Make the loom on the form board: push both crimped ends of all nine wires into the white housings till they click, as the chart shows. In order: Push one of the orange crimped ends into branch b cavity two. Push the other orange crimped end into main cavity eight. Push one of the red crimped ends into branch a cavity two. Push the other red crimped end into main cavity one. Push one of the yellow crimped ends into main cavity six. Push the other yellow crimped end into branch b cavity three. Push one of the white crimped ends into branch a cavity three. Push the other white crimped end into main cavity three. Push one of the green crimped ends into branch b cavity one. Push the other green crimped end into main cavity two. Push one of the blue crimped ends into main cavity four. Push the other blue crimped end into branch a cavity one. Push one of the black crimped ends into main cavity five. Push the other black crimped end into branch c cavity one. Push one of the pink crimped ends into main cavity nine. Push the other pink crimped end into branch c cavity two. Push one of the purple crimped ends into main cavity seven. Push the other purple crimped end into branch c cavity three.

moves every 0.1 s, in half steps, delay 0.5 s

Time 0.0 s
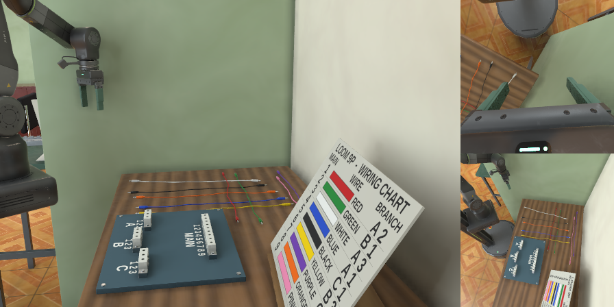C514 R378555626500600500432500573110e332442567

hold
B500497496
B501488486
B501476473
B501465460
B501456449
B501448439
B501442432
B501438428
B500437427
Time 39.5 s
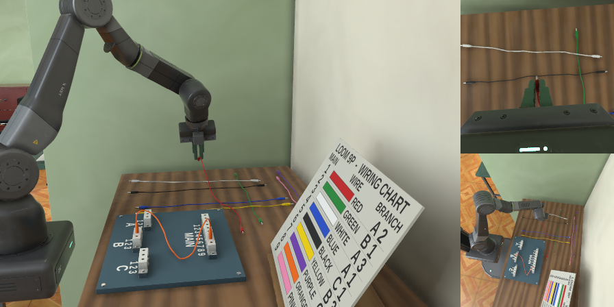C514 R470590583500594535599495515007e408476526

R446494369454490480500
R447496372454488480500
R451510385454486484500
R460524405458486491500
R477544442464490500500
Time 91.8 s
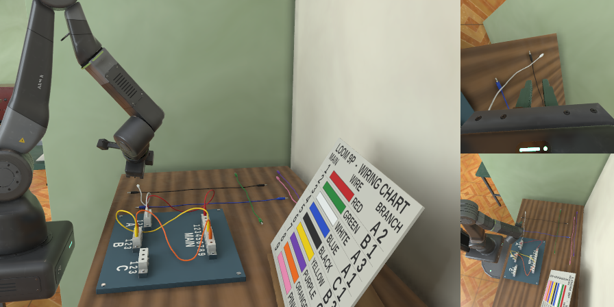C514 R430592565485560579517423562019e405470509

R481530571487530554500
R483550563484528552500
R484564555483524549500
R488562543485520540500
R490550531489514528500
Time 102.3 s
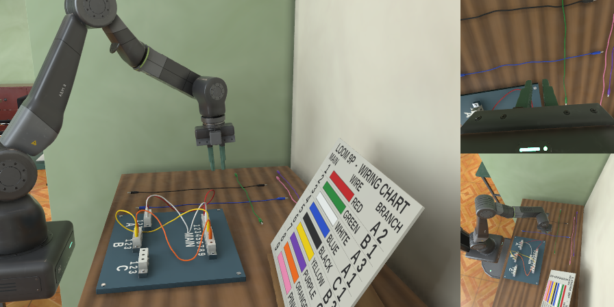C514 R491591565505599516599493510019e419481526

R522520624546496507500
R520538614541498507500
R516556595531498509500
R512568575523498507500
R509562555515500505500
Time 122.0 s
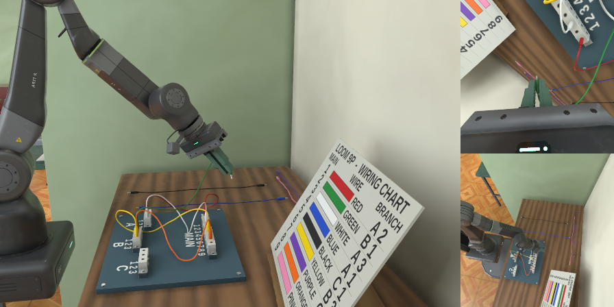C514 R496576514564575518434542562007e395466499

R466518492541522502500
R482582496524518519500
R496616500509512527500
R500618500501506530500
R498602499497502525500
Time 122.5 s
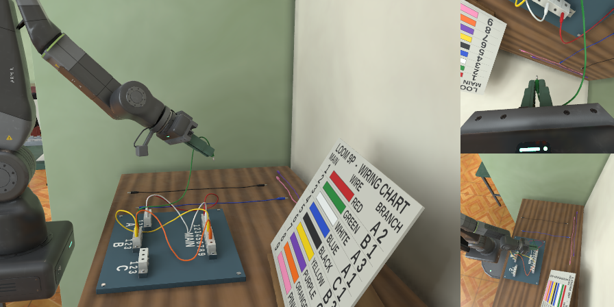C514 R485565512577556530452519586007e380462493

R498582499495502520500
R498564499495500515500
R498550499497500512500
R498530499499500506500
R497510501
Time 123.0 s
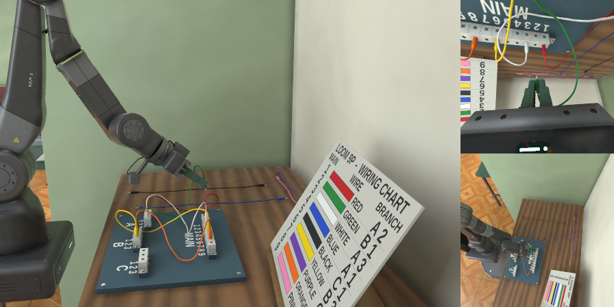C514 R482592511567569529459501591007e404468500

R498500499
hold
hold
R498502499
R498506499
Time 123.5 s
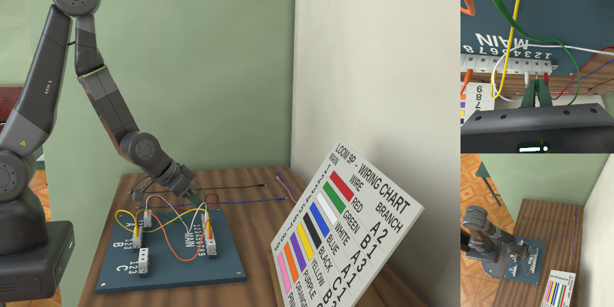C514 R482603511560575527460500591007e416473503

R500510500
R500512500
R498508499
R498506499
hold
hold
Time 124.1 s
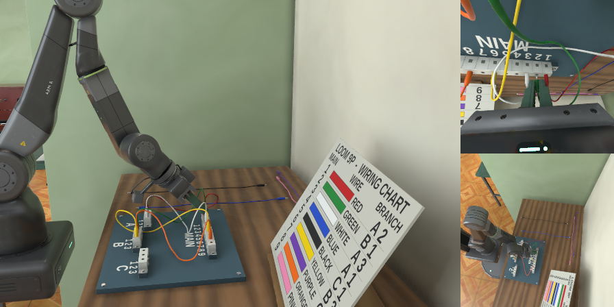C514 R482605511560575527460500591007e417474503

R498508499
R498514499
R498520499
R500522500
R500518500
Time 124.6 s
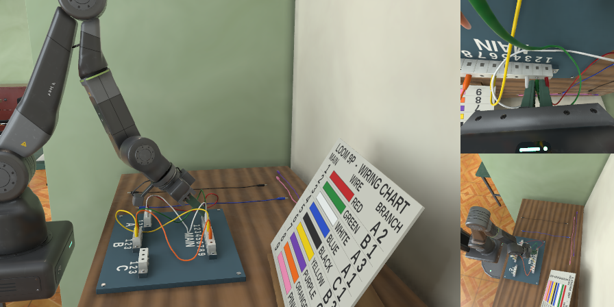C514 R482606511561575527460500591007e419475504

R498512499498500504510
R498508499498500504504
R498504499
hold
R498500499
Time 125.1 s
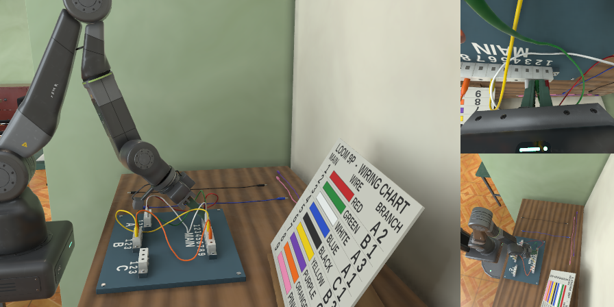C514 R482608511562574528459500591007e421476505

hold
hold
hold
hold
R487476496493488496500
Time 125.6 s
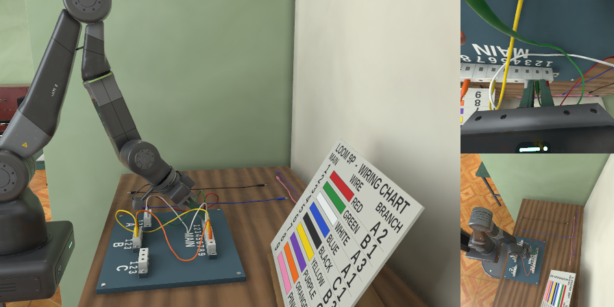C514 R482608511561575527459500591010e421476504

R475454492484474492508
R479446497476462486500
R494452508470454483500
R505460513470454483500
R512468517469456485500
R518474522468454484500
R524476527464450482500
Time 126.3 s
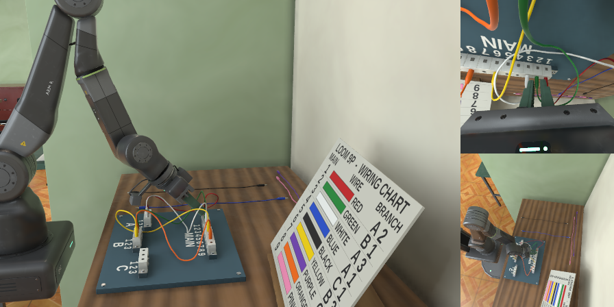C514 R479601510560575529448509585011e411471501

R531484533462450482500
R535490537461450483500
R542496543461450483500
R549500546461452483500
R558504555460452481500
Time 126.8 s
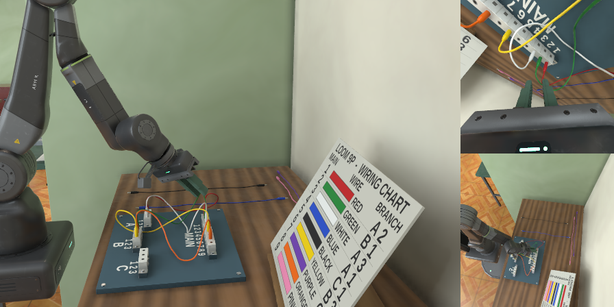C514 R482592515558575532421540547018e404468498

R563502562460452481500
R568502566460454481500
R571502568460454478500
R574502572458454477500e542532551
R576502573458456477500e541536553
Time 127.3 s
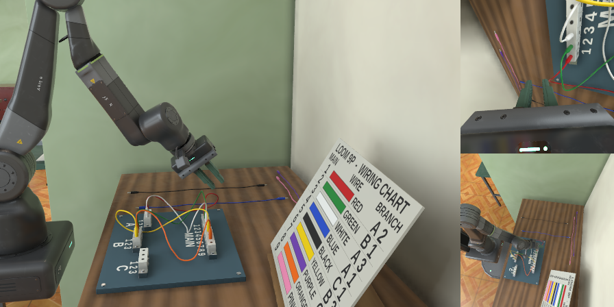C514 R494591526555578530421560488018e411471504

R576502573458458477500
R575502570458458477500
R570510565455458478500
R562524559453458482500
R553548550453460486500
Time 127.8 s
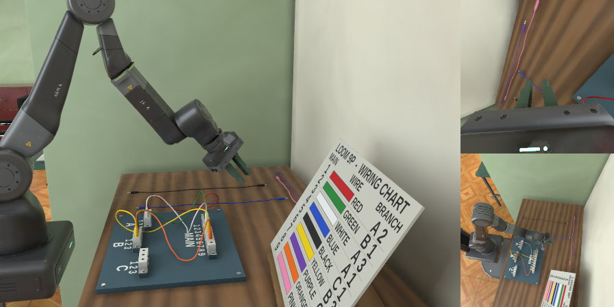C514 R513593546558578524451557434018e423480516

R543564543457464488500
R533562532465470490500
R523548520474478494500
R512524508487488496500
R501506503
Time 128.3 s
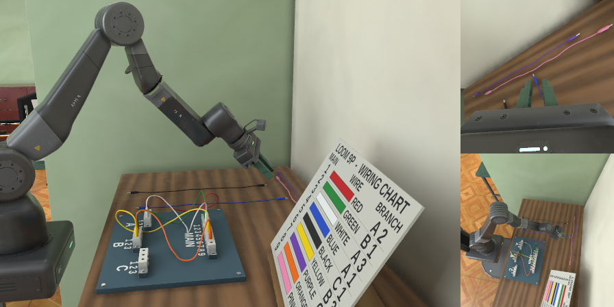C514 R532598564564575516493526404018e436494529

hold
hold
R500510496
R498522495499500502500
R498526495
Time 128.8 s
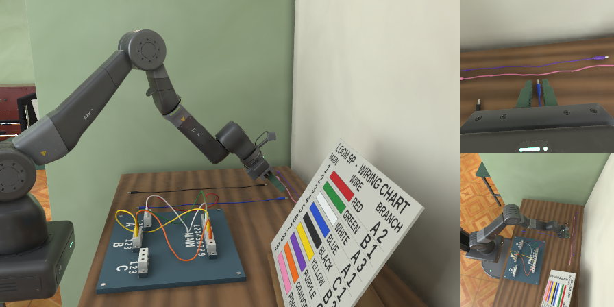C514 R539611571566574510515500401018e443504534

R497522496
R497516496
R499508497
R499502497
hold
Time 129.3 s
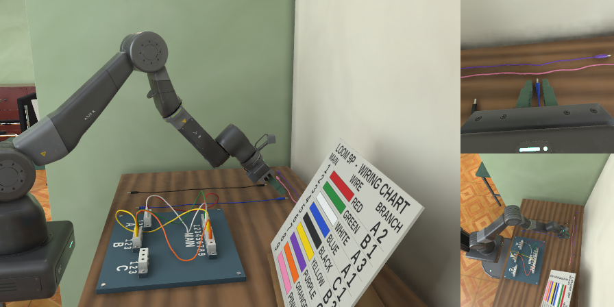C514 R539614570566575510515500401018e445506534

hold
R498498499500500500481
hold
hold
hold
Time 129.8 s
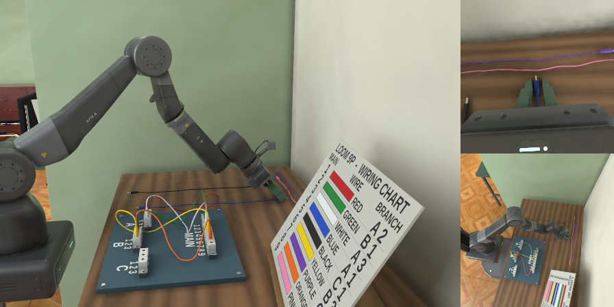C514 R539618570566575510515500401018e446508534

hold
hold
hold
hold
R491472487501506498500
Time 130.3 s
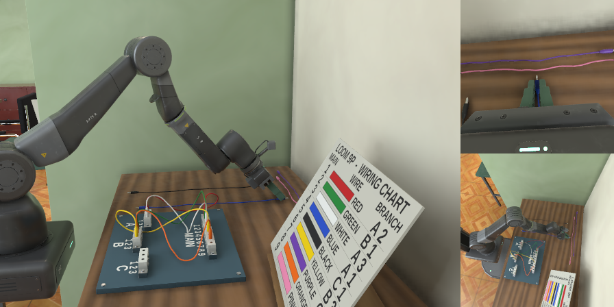C514 R539618570566575510515500401007e446508534

R481442475503512499500
R466424459504522502500
R456424445505532504500
R446424433505540509500
R439426424507544517500
R435444415512548526500
R430464410516552535500
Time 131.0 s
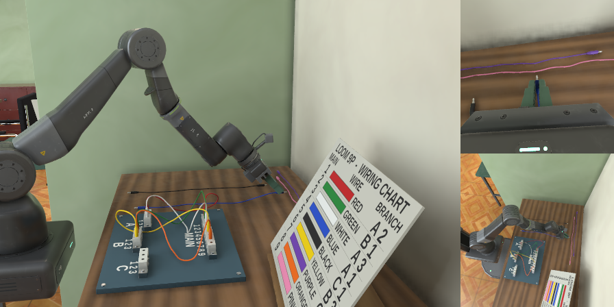C514 R535608565567574505506502400007e440499532

R429480412521550539500
R431490418526546542500
R436496422530542544500
R440496426535540542500
R443496430541538540500
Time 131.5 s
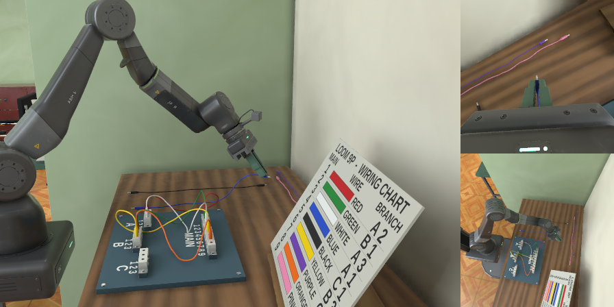C514 R519591544550586489463509407007e424483524

R444494433543536539500
R447494436545534535500
R450496438550534531500
R454498440551534527500
R455500442552532525500
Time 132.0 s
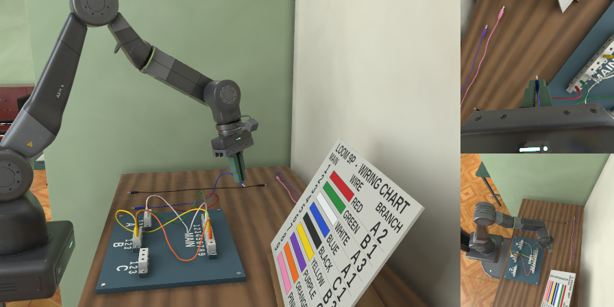C514 R502590523512599505427513433007e421477510

R458510449553532524500
R466524457549530524500
R478542472534520521500
R490554488521510517500
R496554498509504513500
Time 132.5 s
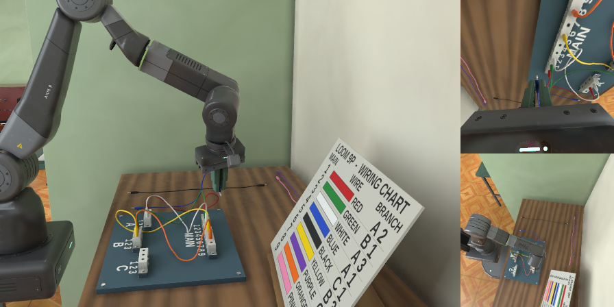C514 R489589507494587549407513466007e423476491

R497544501505502509500
R497524501502502505500
hold
R498500499
hold
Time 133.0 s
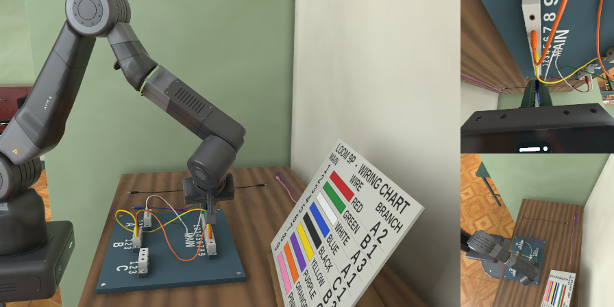C514 R484600500490568573401502485007e436486479

hold
hold
R499500502
R499502502
R500504504
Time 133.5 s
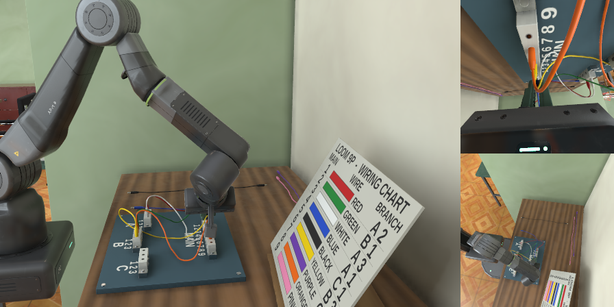C514 R484604500489567573401500486007e439488478

R500504504
R499508502
R498512499
R498508499
hold
